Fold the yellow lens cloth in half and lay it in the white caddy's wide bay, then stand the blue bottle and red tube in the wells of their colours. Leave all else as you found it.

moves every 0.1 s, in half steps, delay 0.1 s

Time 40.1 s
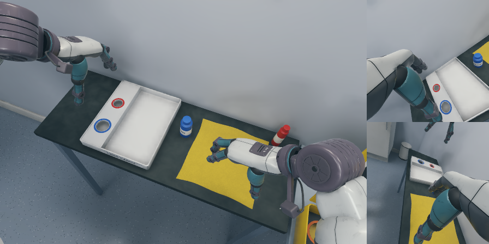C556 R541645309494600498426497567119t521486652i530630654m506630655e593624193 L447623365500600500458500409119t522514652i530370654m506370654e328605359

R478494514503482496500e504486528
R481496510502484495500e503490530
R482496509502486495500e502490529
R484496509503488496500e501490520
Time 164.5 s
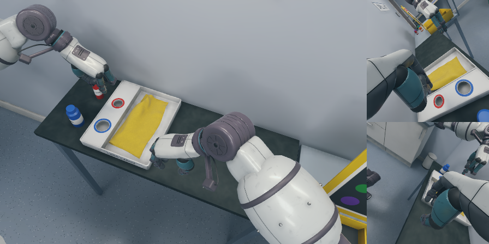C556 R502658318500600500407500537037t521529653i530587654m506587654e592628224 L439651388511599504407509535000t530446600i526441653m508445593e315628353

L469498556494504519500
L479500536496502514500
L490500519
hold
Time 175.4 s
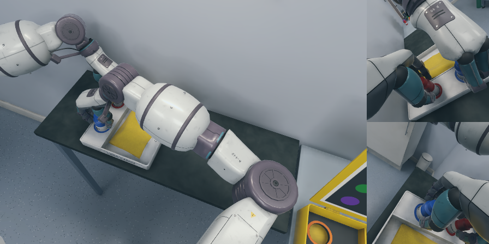C556 R437674365500600500407500538055t521519653i530594655m506594655e555632293 L447669393500600500407500538042t521474654i531411655m506413655e327634358

R500496500t500501500 L500498500
R500492500 L500492500t500499500
R500484500 L500484500
R500470500 L500470500
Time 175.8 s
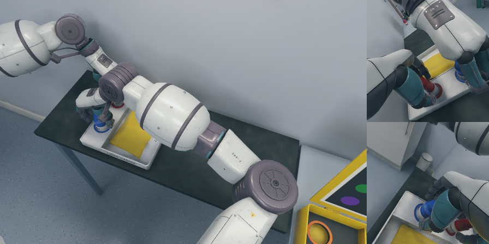C556 R437673365500600500407500538059t521518653i530597655m506598655e555632293 L447668393500600500407500538046t521476654i530409655m506409655e327634358

R500454500 L500454500
R501440493 L494440497
R503430480e507458496 L485432490
R508428464e517454486 L469432480
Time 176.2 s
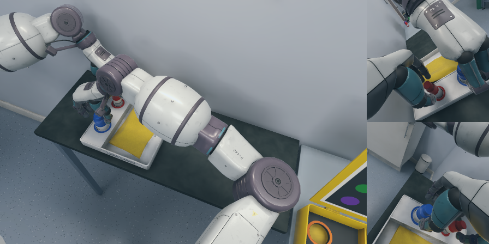C556 R438663365500600500407500538059t521518653i530597655m506598655e555626294 L446659392500600499407500538046t521475654i530409655m506409655e327630359

R513434443 L452436469
R517446430 L439446462e441474470
R517456427 L436456462
R516468437 L445468466
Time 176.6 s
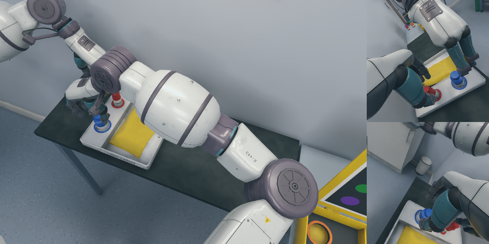C556 R440650353500600501407500538059t521518653i530597655m506598655e561619287 L436646386500600500407500538046t521475654i530409655m506409655e317625354

R512480455 L462480475
R506490474 L476490486
R501496490
L497500499
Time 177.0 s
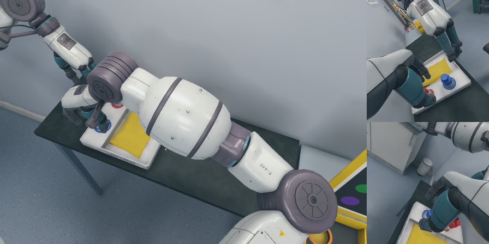C556 R442646344500600500407500538059t521518653i530597655m506598655e564618284 L429642381500600500407500538046t521475654i530409655m506409655e311624350

hold
hold
hold
hold
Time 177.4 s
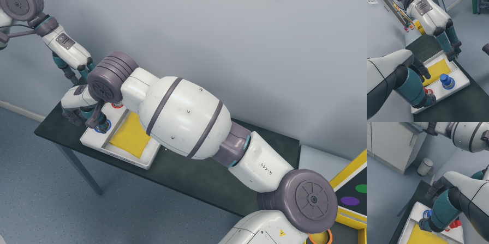C556 R442646344500600500407500538059t521518653i530597655m506598655e564618284 L429642381500600499407500538046t521475654i530409655m506409655e312624351

R500500500
hold
hold
hold
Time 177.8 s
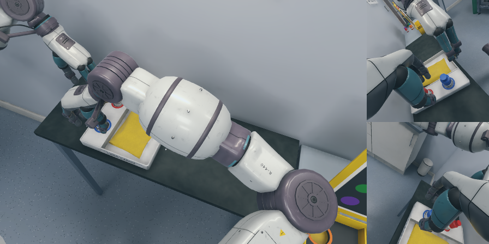C556 R442646344500600500407500538059t521518653i530597655m506598655e564618284 L429643381500600499407500538046t521475654i530409655m506409655e312624351

hold
hold
hold
hold
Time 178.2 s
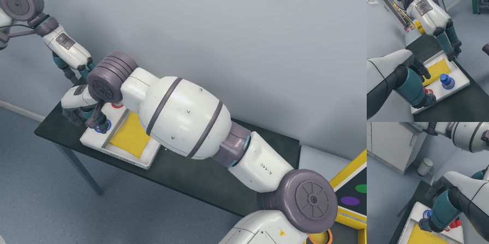C556 R442646344500600500407500538059t521518653i530597655m506598655e564618284 L429643381500600499407500538046t521475654i530409655m506409655e312624351

done
